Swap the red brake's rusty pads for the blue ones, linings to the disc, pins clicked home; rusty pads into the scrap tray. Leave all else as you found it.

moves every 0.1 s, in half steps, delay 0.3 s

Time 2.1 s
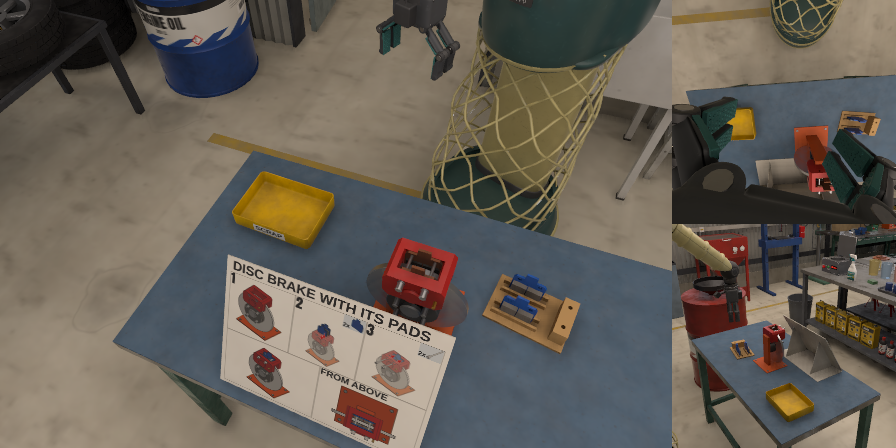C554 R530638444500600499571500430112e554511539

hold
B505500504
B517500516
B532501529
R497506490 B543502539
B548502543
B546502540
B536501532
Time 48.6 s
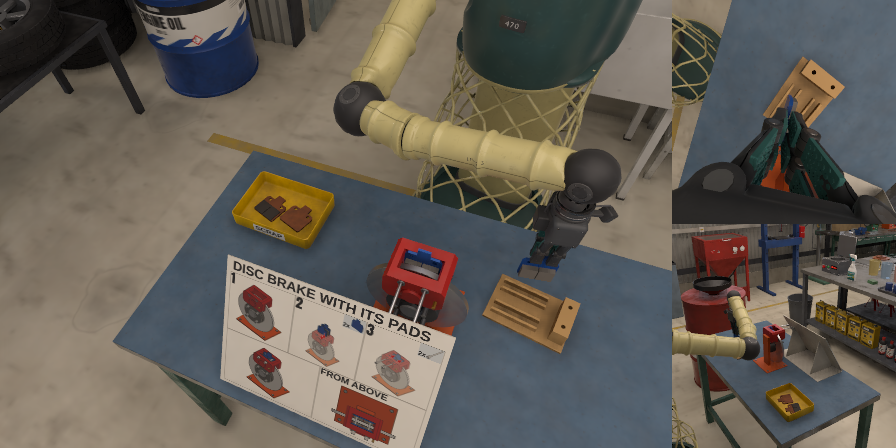C554 R592698374500600500490500401005e503668450

R452424488500428500500e445346505
R447428488502428499500e453352513
R442430487502430499500e460384518
R441432485500430500500e470434520
R442436487500430500500
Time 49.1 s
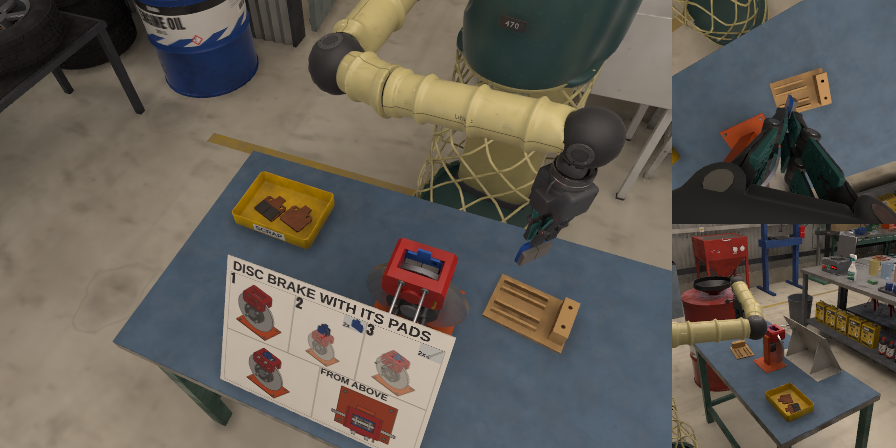C554 R581677371500600500554500416005e491634449

R445440488500430500500
R444448486500432500500e476440523
R444454486500432500500e479446521
R444462486500434500500e482472518
R445472485500436500500e483492515
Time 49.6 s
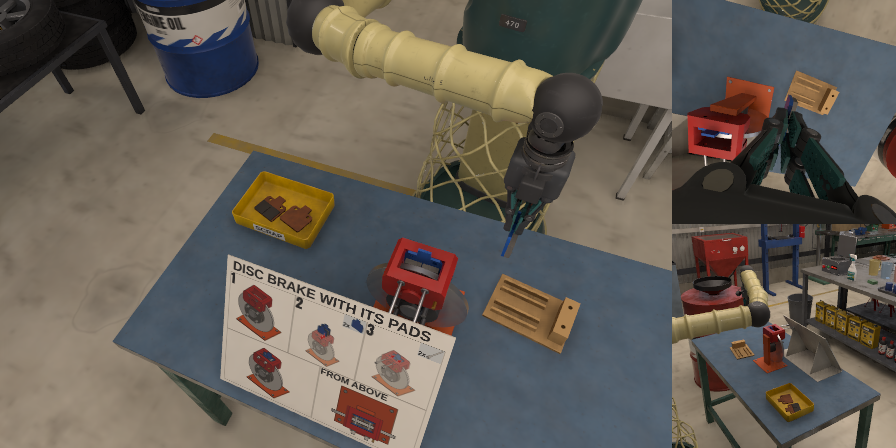C554 R566661368500600500594500465005e484618455

R446484482500436500500e487496511
R446492482500438500500e487498511
R445496485498438501500e486502512
R445498485498438501500e486506512
R446500482500438500500e489504510
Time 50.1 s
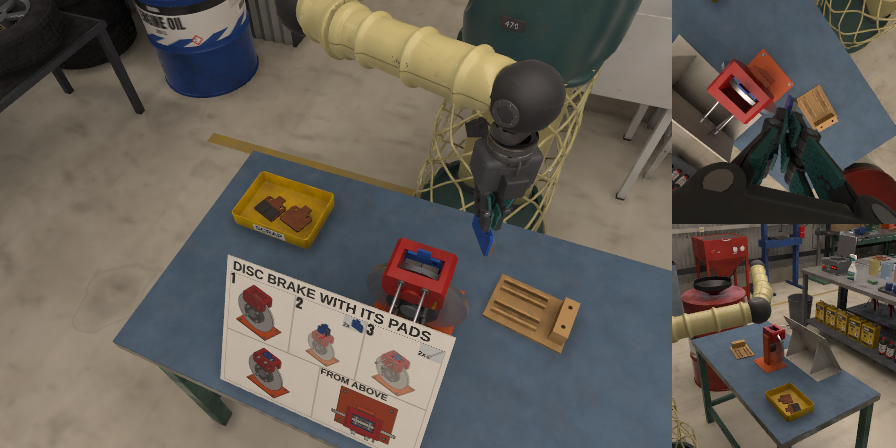C554 R551655363500600501597499525005e480615459

R446500482500440500500e489500510
R449500483500440500500e489504510
R450502485498442501500e489506510
R455510487498448501500e492506506
R462520488500456500500e495512503
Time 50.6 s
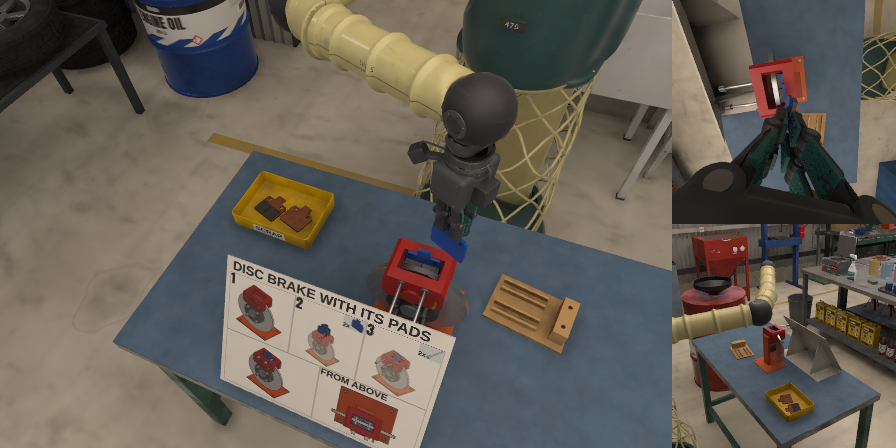C554 R536655358500600500568499573005e477616461

R476532492500472500500e495518503
R489542496500488500500e494522505
R498530501e499516498
hold
hold
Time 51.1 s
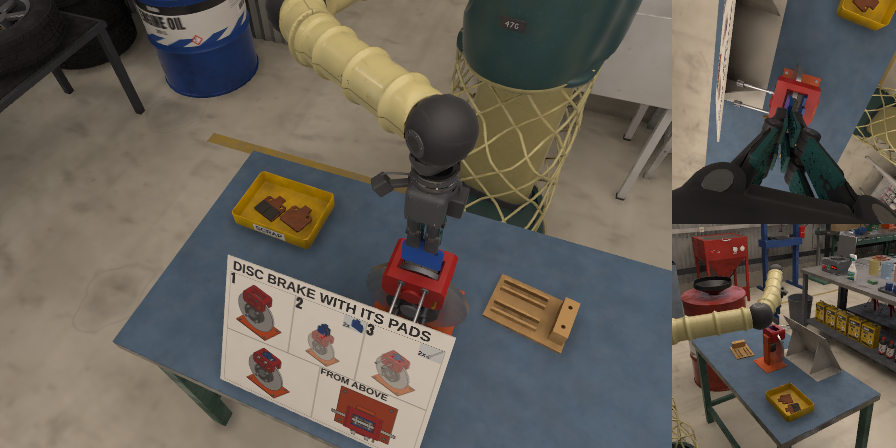C554 R528661356500600500541500591005e475619462

hold
R500512500500498500500
R500524500
R501530502
R501528502
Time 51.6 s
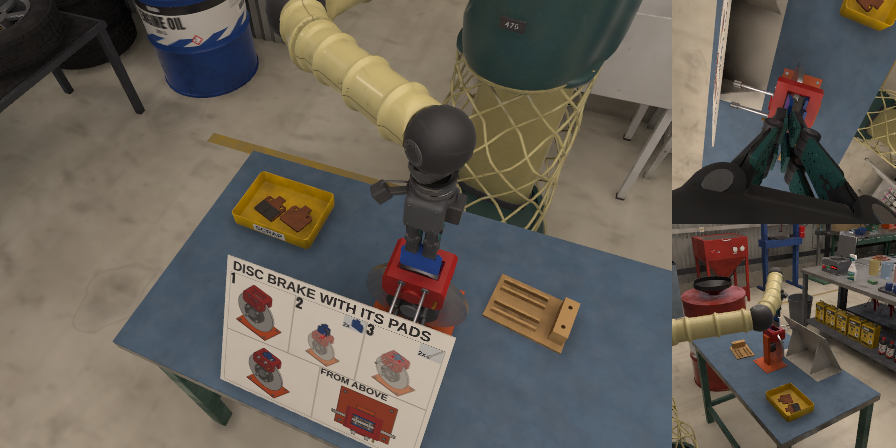C554 R527664356500600500540500592005e475621463

R500530500
R499532498e498526501
R500534500
R501536502
R501536502
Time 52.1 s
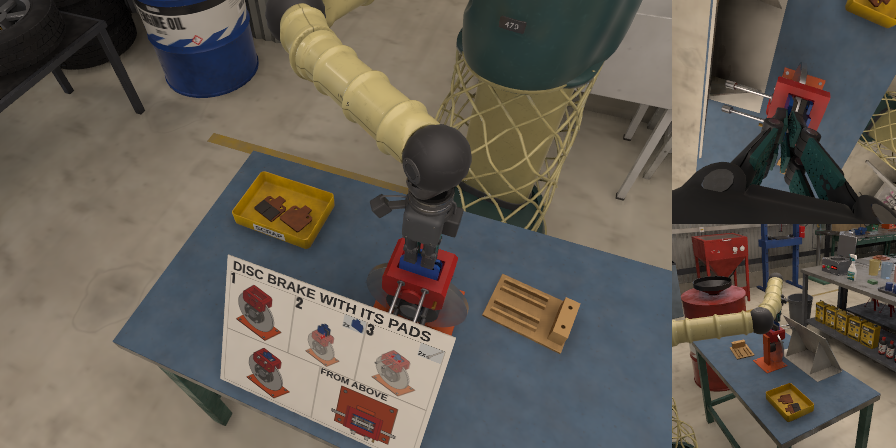C554 R527672356500600500539500592005e474624463

R500530500e500520500
R500518500
hold
hold
R502502499500500500519
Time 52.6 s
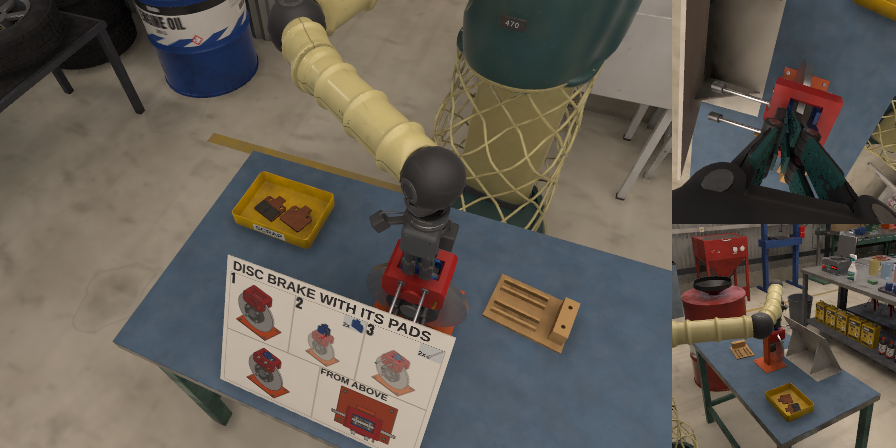C554 R527681356500600500539500592005e474630463

hold
R500502500
hold
R501486502
R501464502
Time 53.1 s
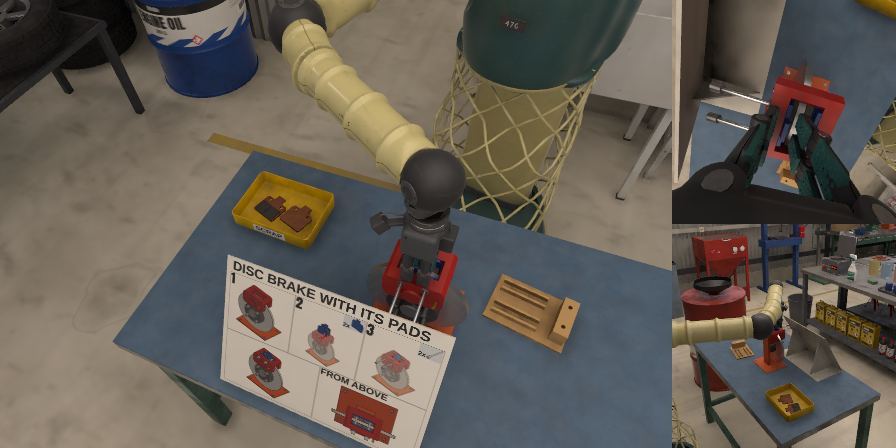C554 R527682356500600500539500592025e474630463

R502454499500494500500e500478500
R501460497500484500500e502488499
R500476496500470500500
R499488494500454500500
R499494494500444500500e504498496
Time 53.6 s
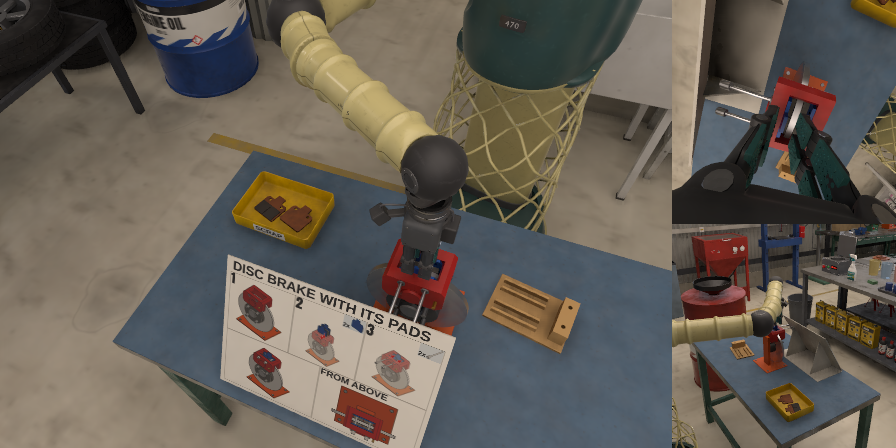C554 R527674356500600500534500594025e474627463

R499494494500440500500
R499496494500440500540e504500496
R501496493500440500500
R502496495500440500500e504500496
R499496494500438500500
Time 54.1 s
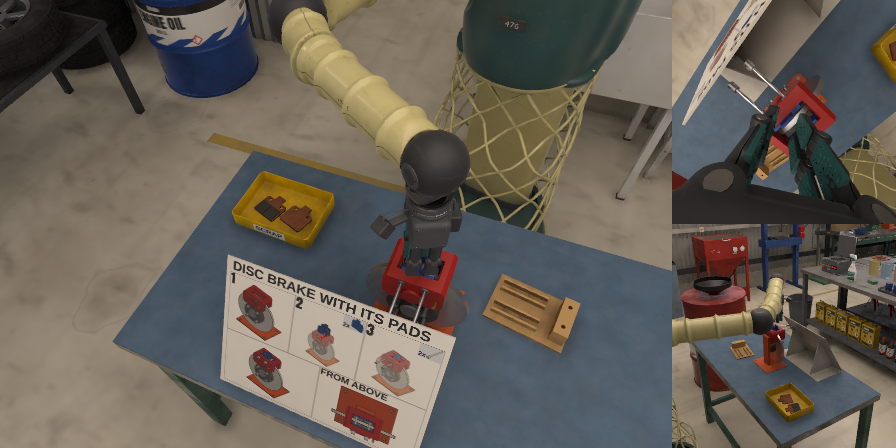C554 R527672354500600500485500599028e476625462

R499496494500438500500e504500496
R499496494500440500500
R501496493499440498500
R501496493499440498500e500498496
R499494494500448500500
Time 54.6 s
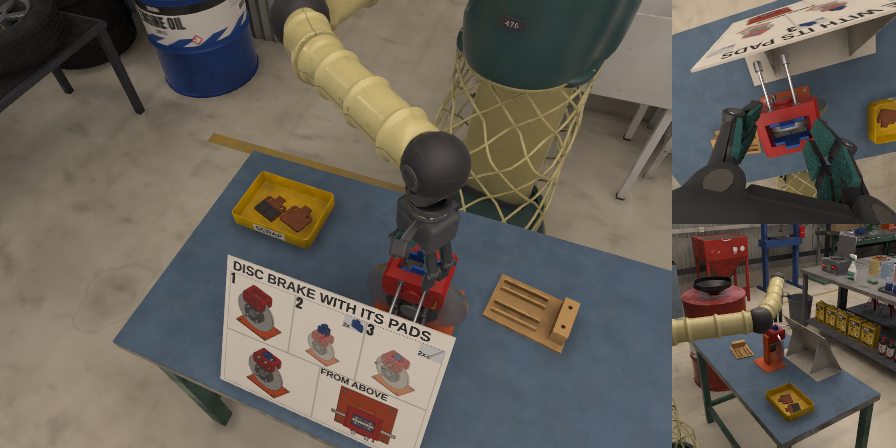C554 R527671352500600500434500575065e477624461

R498496496500460500500e502502499
R499496498500474500500
hold
R502500499
hold
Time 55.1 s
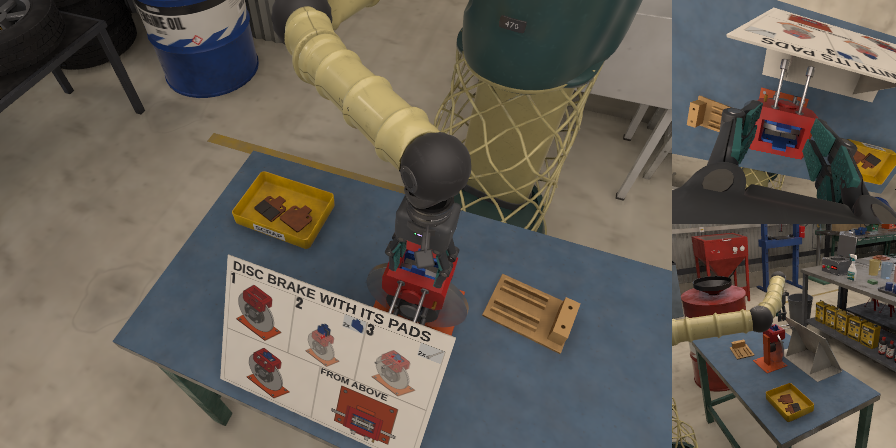C554 R526670351500600500409500541065e478624460

hold
hold
R498508479489498505462
R495518455478498509500
R495530440472500512500e506514495
R495536437471500513500e507524492
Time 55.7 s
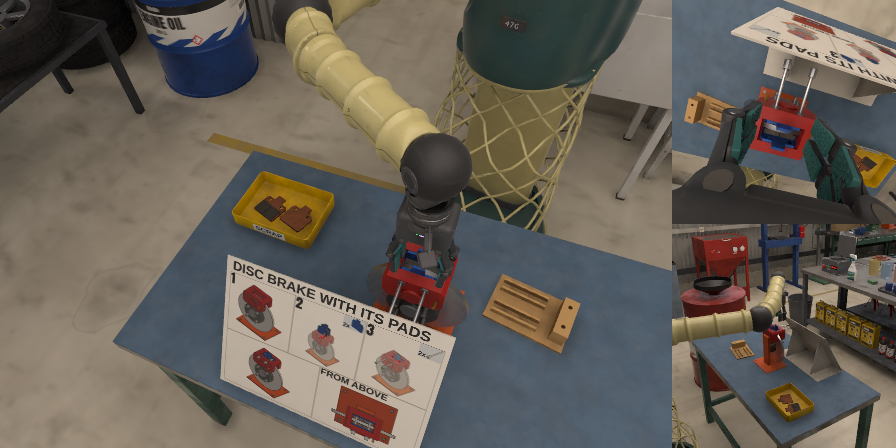C554 R527670351500600500408500540065e478624460

R496542453478500509500e507522492
R496542470489500505500
R496544484495500503500
R496542488e504526496
R496540491e504532498
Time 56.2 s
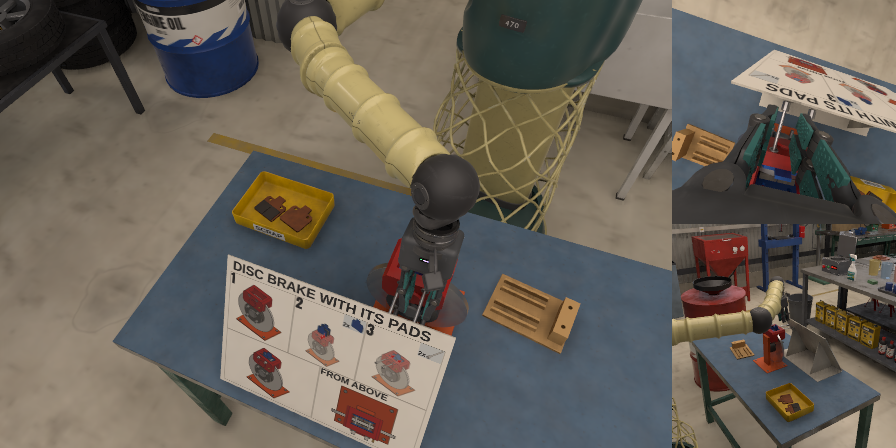C554 R525679336491597479408500539027e480628457

R496534493
R498520496
hold
hold
R500498500500500500473
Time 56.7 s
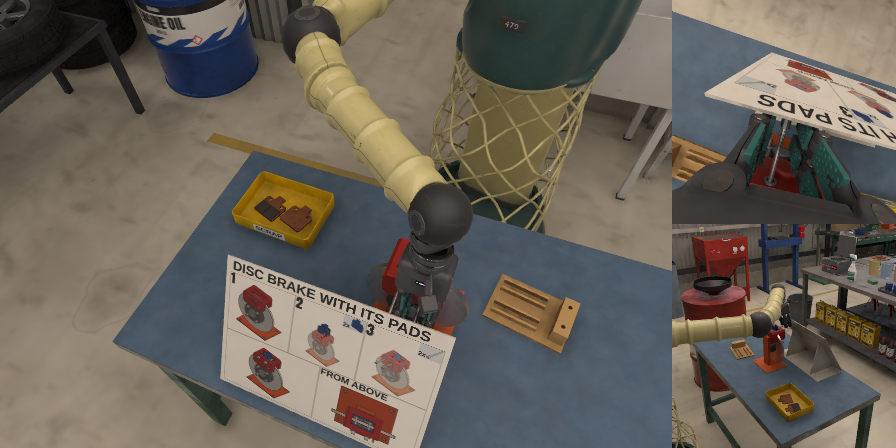C554 R524689334490597478408500539027e482633457

hold
hold
hold
hold
hold
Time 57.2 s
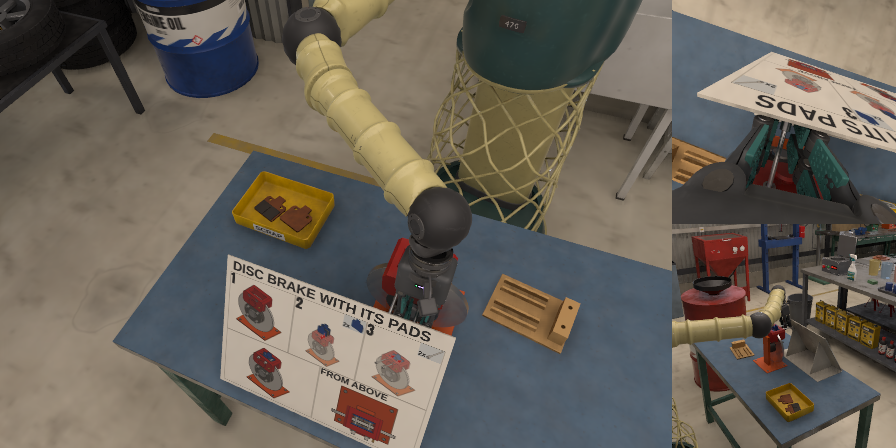C554 R524690334490597478408500539012e482633457

R500496500495500503500
R501492502487500504500
R504490507487500504500
R505492511489502505500
R508496516
R512498523e484504517
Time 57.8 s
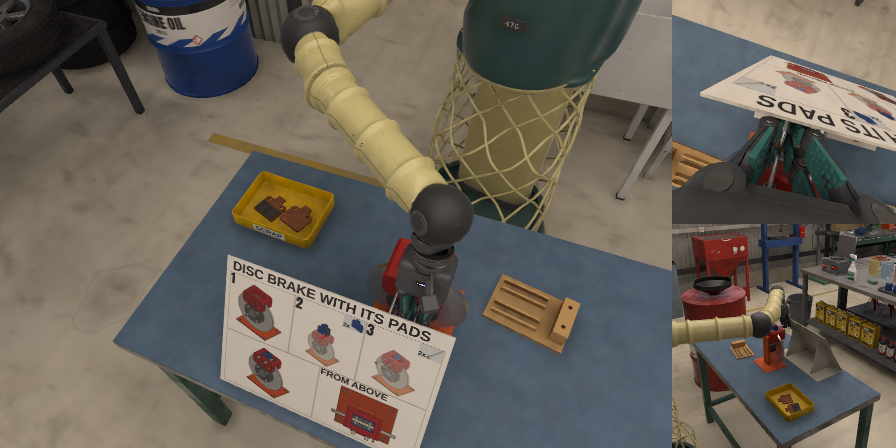C554 R524689334488595472408500539011e479632459

R513498531e485506514
R513500531e484502517
R511500521
R509500513
hold
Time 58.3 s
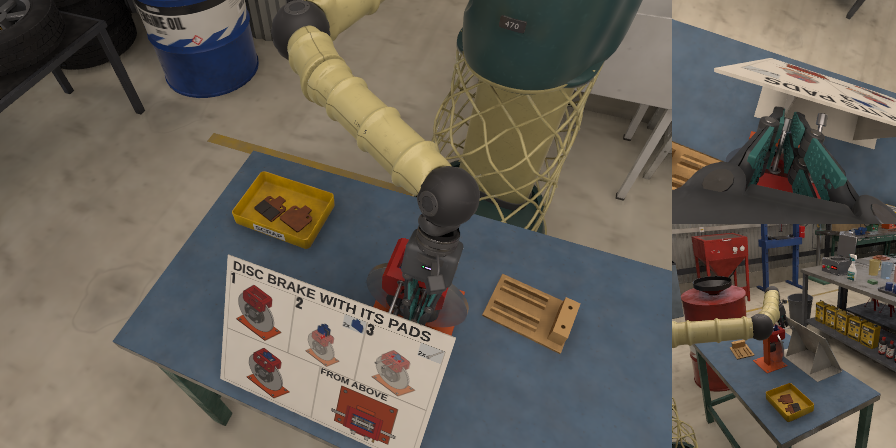C554 R526688339486594468408500540011e475632463

hold
R504498504500500500511
hold
hold
R500500504502500499500
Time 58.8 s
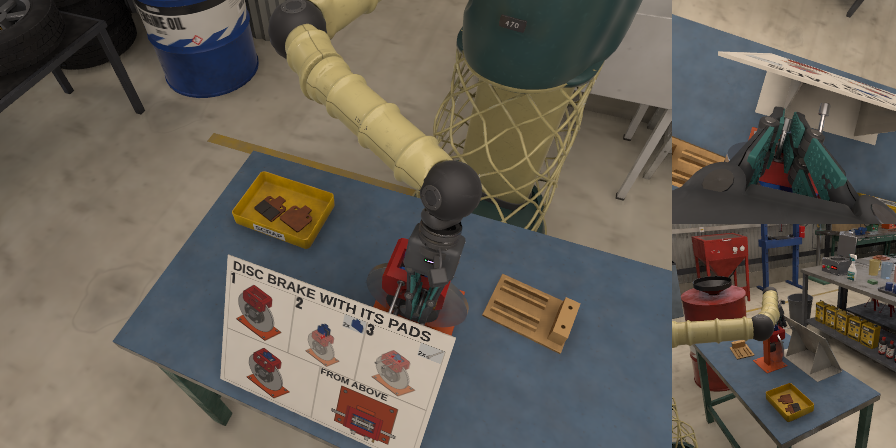C554 R527688341486594468408500540011e474632463

R497498504
R493494490
R487490473
R485488465e513498482
R488490468e517504485
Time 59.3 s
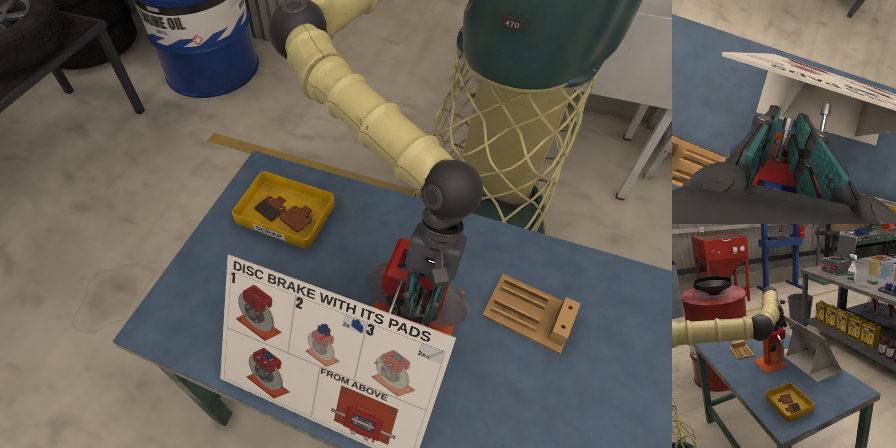C554 R527687340486594468408500540022e475631463

R493494481e511500490
R496494493
hold
hold
R500500500500500500477
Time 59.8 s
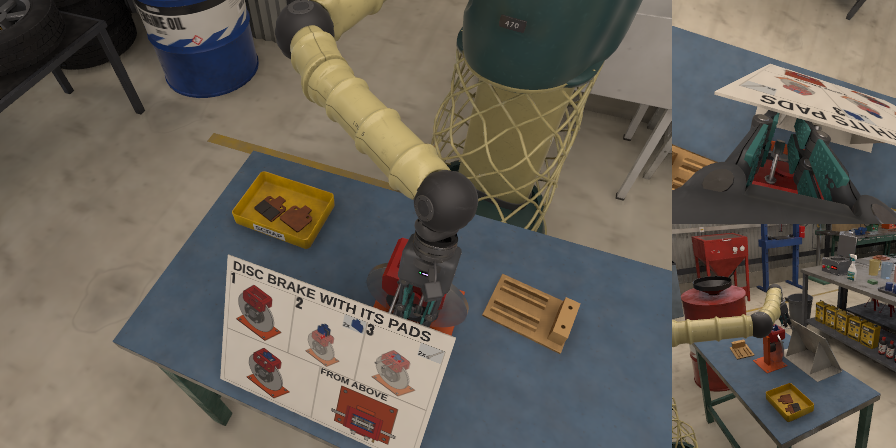C554 R524685334486594469408500540022e478631459

hold
hold
hold
hold
hold
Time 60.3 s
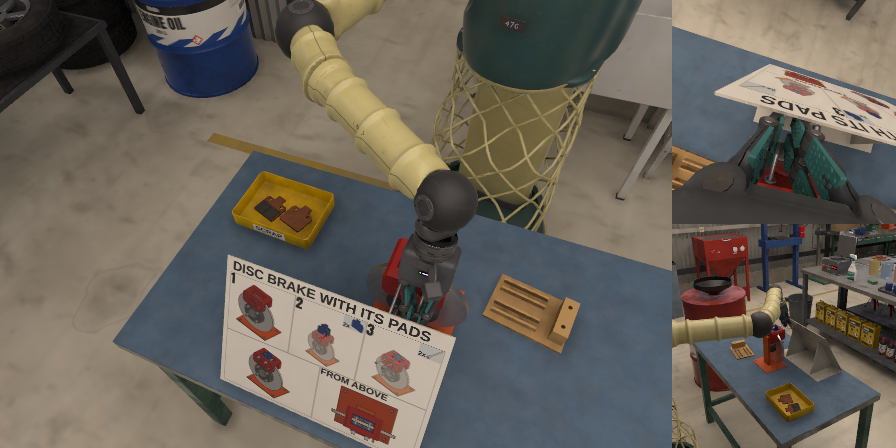C554 R524685334486594469408500540011e478631459

R507500514
R512500528
R516500537e483500515
R518498536e484506517
R517498534
R514500529
R511500521
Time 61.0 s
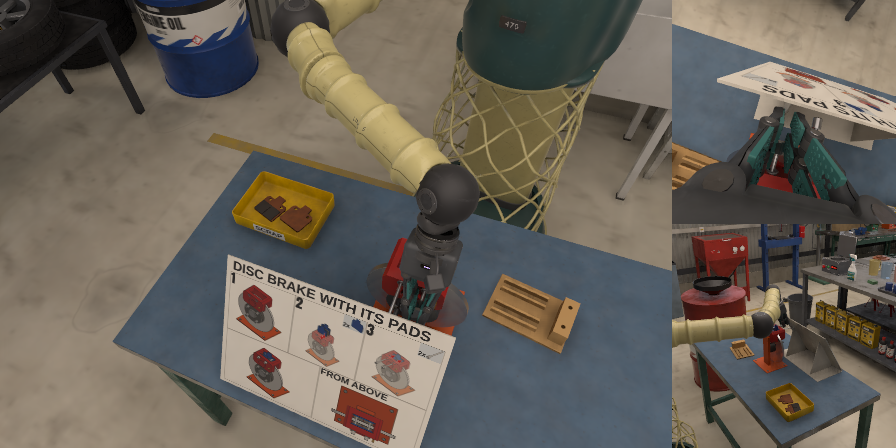C554 R526685338486593467408500540011e475631462

hold
R506500508
hold
hold
R504500503
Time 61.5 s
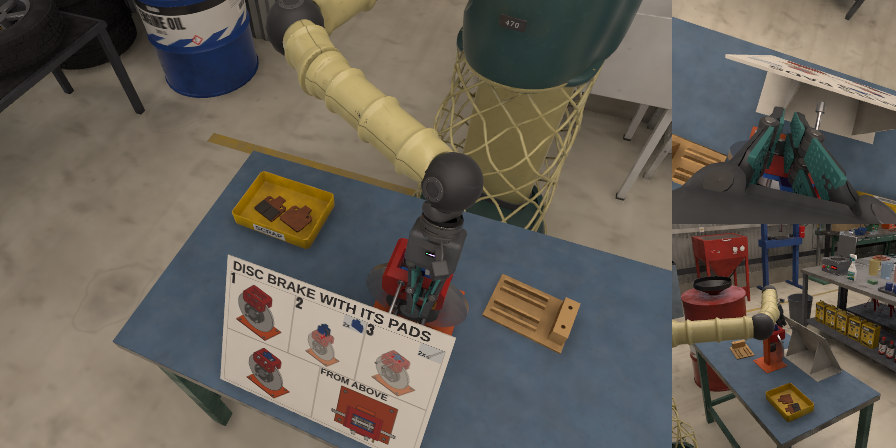C554 R527685342486593467408500540011e474630464

R502500499
R501500497
hold
hold
R501498497500500500515
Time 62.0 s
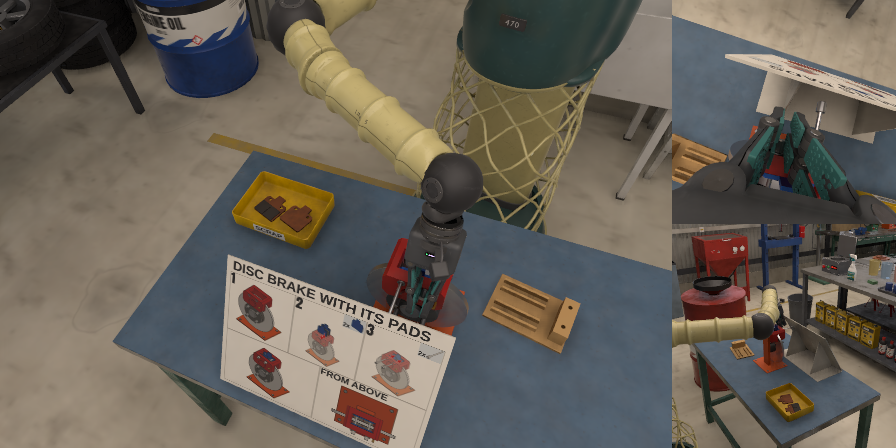C554 R527685342486594468408500540011e474630463

hold
hold
hold
R500490504
R503474510e491494504
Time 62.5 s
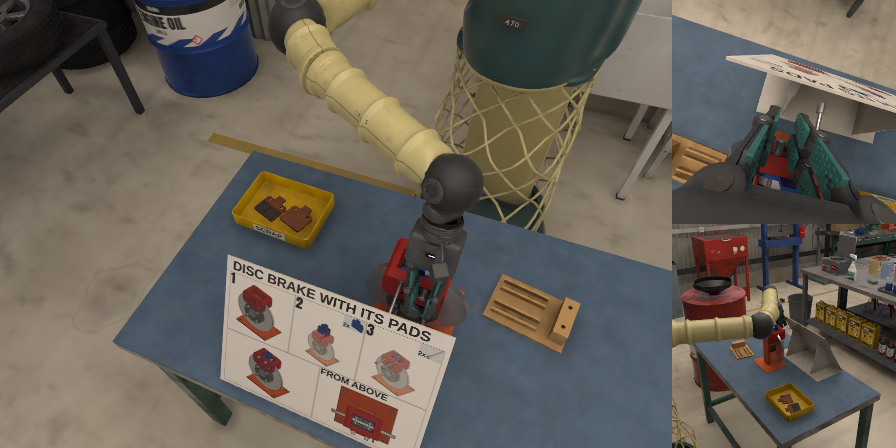C554 R527685341486594469408500540027e474630463

R494462510502500499500e492488506
R475464504505500497500e494486505
R453472496511500495500e495488503
R444482490513500494500e498490501
R450504489512500496500e503502496
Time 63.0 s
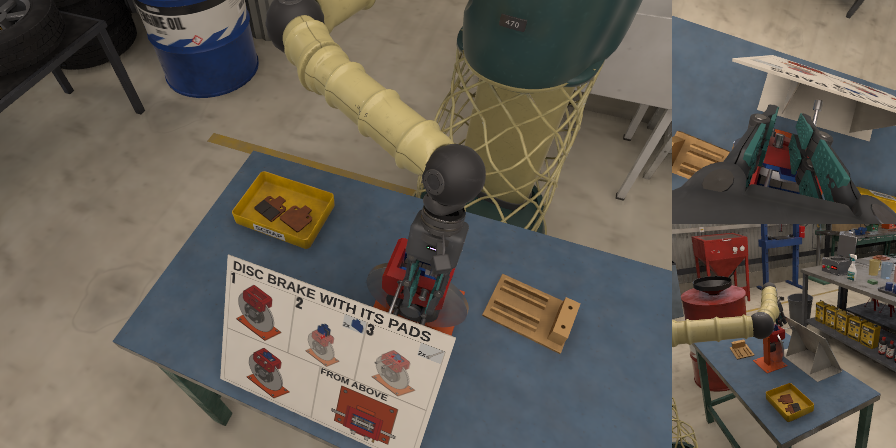C554 R526680343487594470408500540026e473628464

R470522488
R487538488502500499500
R494540487
R497542490e506522495
R496540491e506528495
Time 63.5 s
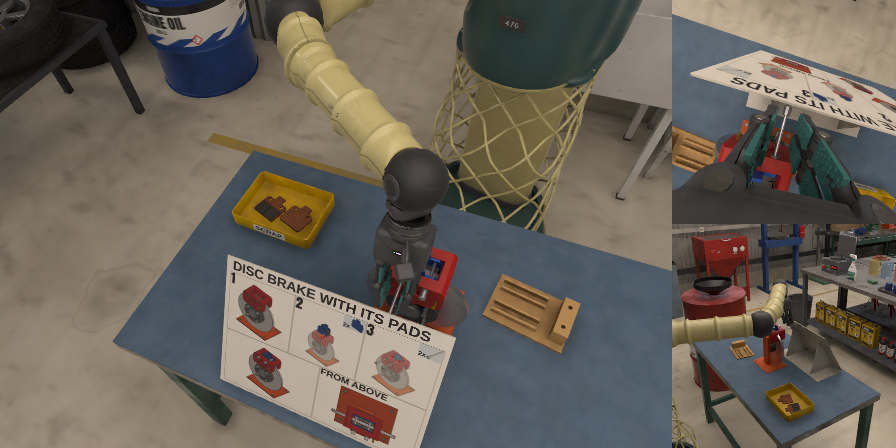C554 R515680340490597478408500539026e474628464

R497530495
R499512498
hold
hold
R500500500500500500473
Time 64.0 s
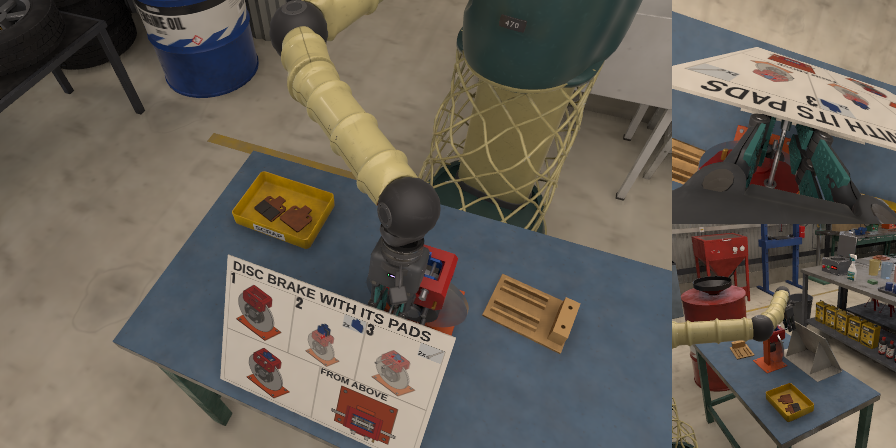C554 R514690338491597478408500540026e475633463

hold
hold
hold
hold
hold
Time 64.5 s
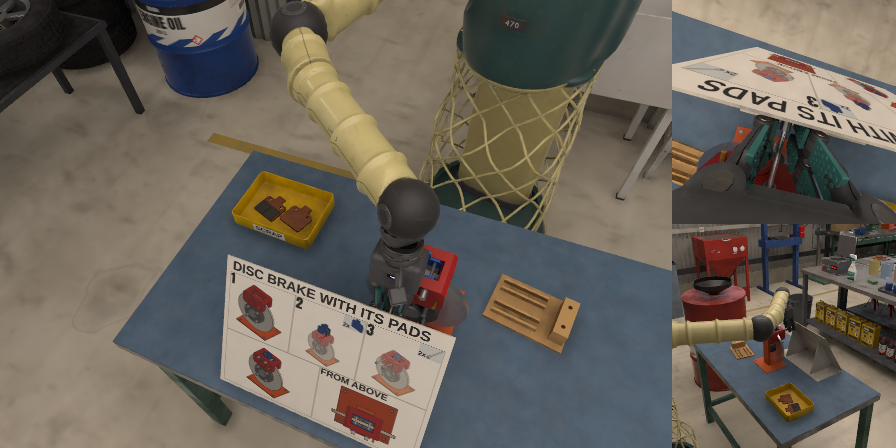C554 R514690338490597477408500540012e475633463

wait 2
R500494500493500504500
R501490502487500506500
R503490505487500506500
R505492511490500503500
R509496518494500501500
R510498524498500501500e487506513
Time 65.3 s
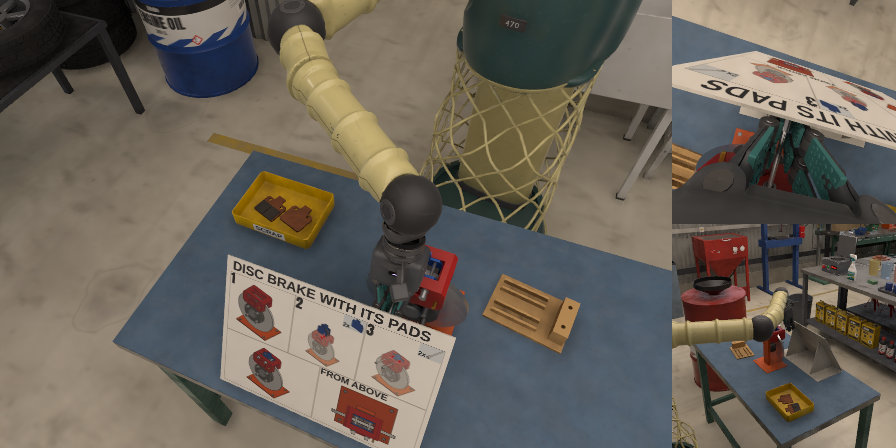C554 R514688338488595472408500540011e472632465

R514498529
R515500530
R511498521
hold
hold
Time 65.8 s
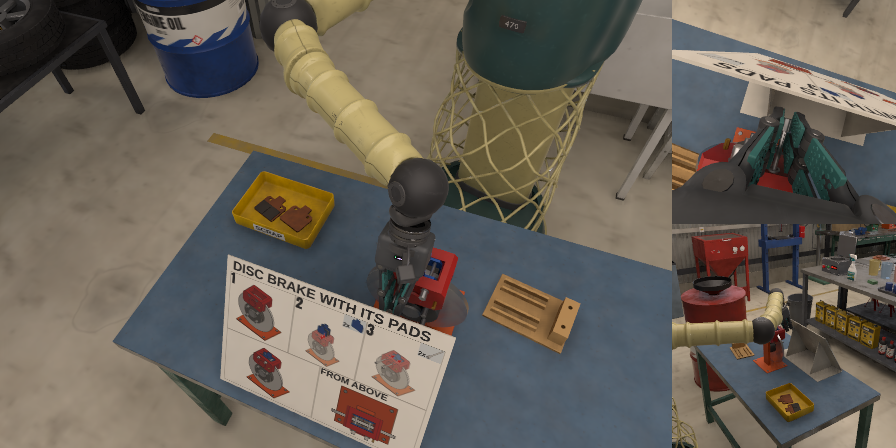C554 R516688344486594468408500540011e468632469

hold
R504500504502500499511
hold
hold
R498500505
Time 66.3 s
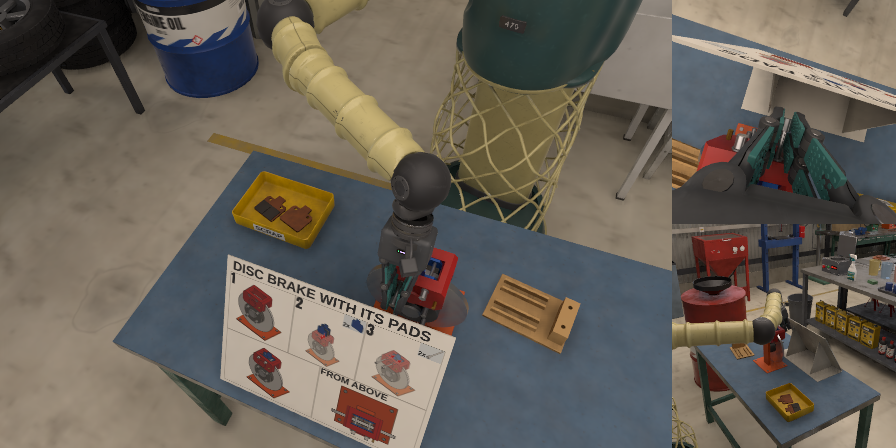C554 R517688345486594468408500540012e468632470

R496498502
R493494490
R487490473e511500490
R485490465e516500483
R488492468e516498483
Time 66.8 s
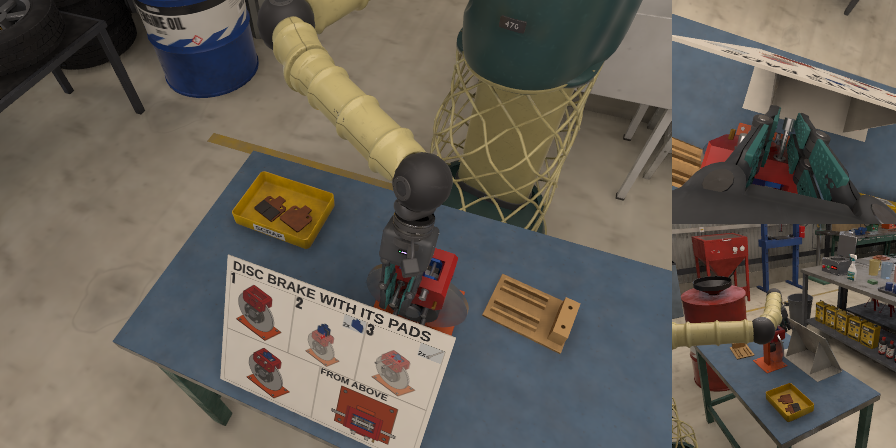C554 R517688345487594469408500540022e468631469

R495492480
hold
hold
R498500501498500501478
hold
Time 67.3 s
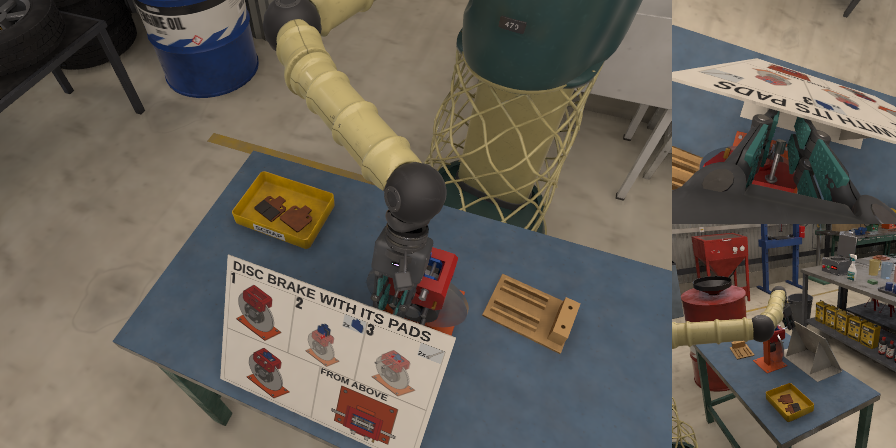C554 R514685338487594469408500540022e472631466

hold
hold
hold
hold
R507498514
